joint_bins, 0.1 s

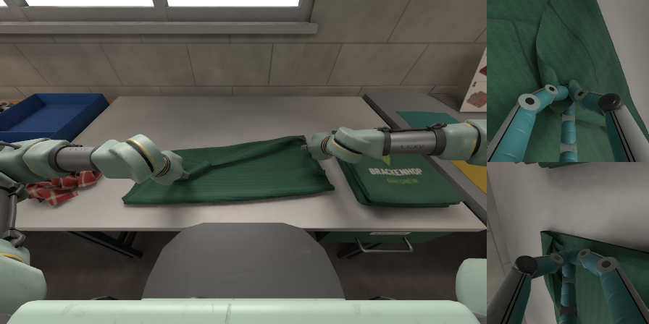R joints 102 53 -119 124 -164 73 98, 564 -260 857, 70 0 -71, -63 46 -62, 0, tips 0 -5 144, 6 4 146, -5 5 146. L joints 82 51 -87 143 92 -118 -44, 440 218 862, 53 6 -85, 84 10 53, 1, tips 0 9 147, 8 -3 147, -7 -3 147. Torso joints 265. Base. Head 0 49. Camera 103 0 1297, 66 0 -75, 0 -100 0

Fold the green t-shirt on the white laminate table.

128 128 128 128 128 128 128 0 128 126 129 130 129 128 126 129 128 128 128 128 128 128 128 128 89 128 128 128 128 128 128 128 128 128 128 128 128 128 128 128
